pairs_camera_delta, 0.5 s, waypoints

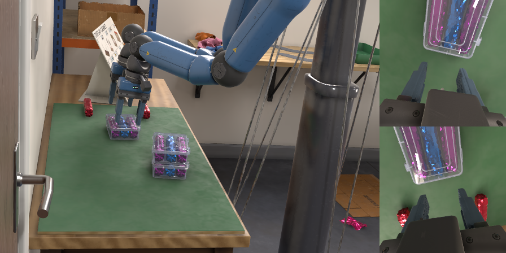R -231 -85 1937, -21 93 28, -95 -13 -29, 54. L -187 -22 1760, -21 94 28, 95 13 29, 54. Base. Camera 639, 10 -94 -32

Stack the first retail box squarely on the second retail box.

R: position x=-3 y=+43 z=+7 rotation rx=+0.2 ry=-0.1 rz=+0.0 | L: position x=-6 y=+38 z=+20 rotation rx=+0.0 ry=+0.0 rz=-0.1 | base forward=+0 left=-1 turn_left=+0.0
